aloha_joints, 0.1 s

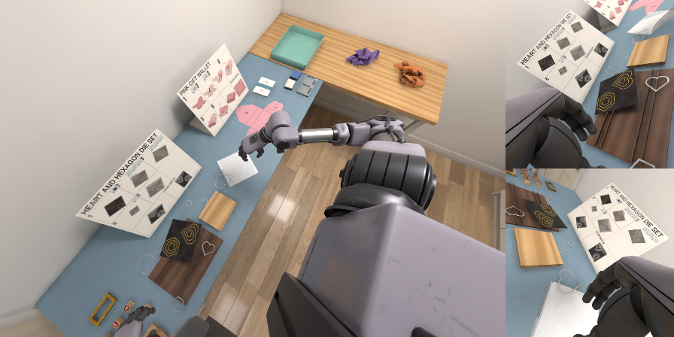R joints -28 55 129 54 -51 -12, 351 -341 179, 0 0 -100, 77 64 0, 40, tips 15 19 124, 23 74 126, 5 75 125, -13 75 122, -34 75 110. L joints -28 54 129 53 -51 -12, 351 340 179, 0 0 -100, -76 64 0, 40, tips 15 -19 124, 23 -74 126, 5 -75 125, -13 -74 122, -34 -75 109. Torso joints 665. Base. Head -61 68. Camera 188 -50 873, 18 -32 -93, -88 -48 0
[-0.487, 0.948, 2.249, 0.925, -0.896, -0.212, 0.42, 0.015, -0.019, 0.124, 0.023, -0.074, 0.126, 0.005, -0.075, 0.125, -0.013, -0.074, 0.122, -0.034, -0.075, 0.109, -0.492, 0.959, 2.245, 0.934, -0.882, -0.208, 0.42, 0.015, 0.019, 0.124, 0.023, 0.074, 0.126, 0.005, 0.075, 0.125, -0.013, 0.075, 0.122, -0.034, 0.075, 0.110, 0.665, 0.000, 0.000, 0.000, -1.069, 1.192]

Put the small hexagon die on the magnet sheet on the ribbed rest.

[-0.503, 0.962, 2.252, 0.923, -0.880, -0.202, 0.42, 0.015, -0.018, 0.124, 0.023, -0.074, 0.126, 0.005, -0.075, 0.125, -0.013, -0.074, 0.122, -0.034, -0.075, 0.109, -0.505, 0.965, 2.250, 0.931, -0.873, -0.202, 0.42, 0.015, 0.019, 0.124, 0.023, 0.074, 0.126, 0.005, 0.075, 0.125, -0.013, 0.075, 0.122, -0.034, 0.076, 0.110, 0.665, 0.023, -0.005, 0.003, -1.069, 1.192]
